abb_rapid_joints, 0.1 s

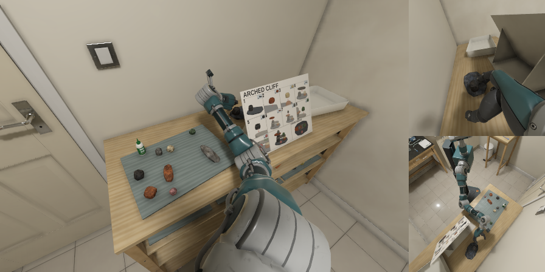R joints 17 53 21 80 -13 -95 123, 408 -754 122, 42 -60 -68, -82 -58 0, 68, tips 15 5 124, 24 88 126, 6 89 125, -10 40 66, -22 39 60. Torso joints 626. Base. Head -57 41. Camera 98 -77 536, 41 -63 -66, -84 -54 0
MoveAbsJ [17.1,52.7,20.6,80.3,-13.1,-94.6,122.9], vmax, fine, tool0;
g_MoveTo 68.4;
Set_thumb [15.1,5.0,124.3];
Set_index [23.6,88.2,125.6];
Set_middle [6.0,88.5,125.3];
Set_ring [-10.1,40.3,66.2];
Set_little [-21.7,38.7,59.8];
Set_torso [626.5];
Set_base [0.0,0.0,0.0];
Set_head [-57.3,41.3];

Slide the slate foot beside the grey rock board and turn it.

MoveAbsJ [19.8,52.2,19.5,72.1,-17.3,-93.7,128.5], vmax, fine, tool0;
g_MoveTo 68.0;
Set_thumb [15.2,4.6,124.3];
Set_index [23.6,88.0,125.6];
Set_middle [6.0,88.0,125.3];
Set_ring [-10.1,40.4,66.1];
Set_little [-21.5,38.7,59.7];
Set_base [0.1,-0.2,0.0];
Set_head [-57.2,41.2];
